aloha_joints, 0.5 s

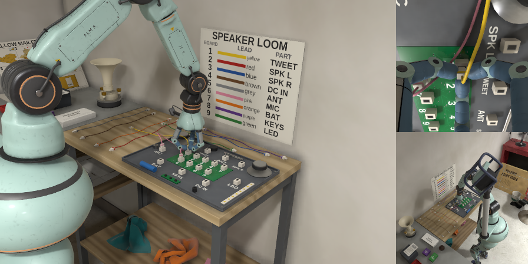R joints 12 40 107 11 28 8, 463 -83 28, 0 7 -100, 87 -50 -3, 7, tips 0 -14 132, 12 8 132, -6 4 128. Torso joints 306. Base. Camera -412 -900 603, 69 61 -39, 67 -74 2
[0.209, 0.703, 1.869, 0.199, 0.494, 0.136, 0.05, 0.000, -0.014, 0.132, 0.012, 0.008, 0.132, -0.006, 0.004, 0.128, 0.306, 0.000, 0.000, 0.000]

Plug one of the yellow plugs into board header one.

[0.236, 0.728, 1.849, 0.298, 0.516, 0.023, 0.00, 0.000, -0.001, 0.123, -0.003, -0.004, 0.118, 0.003, -0.002, 0.122, 0.306, 0.000, 0.000, 0.000]
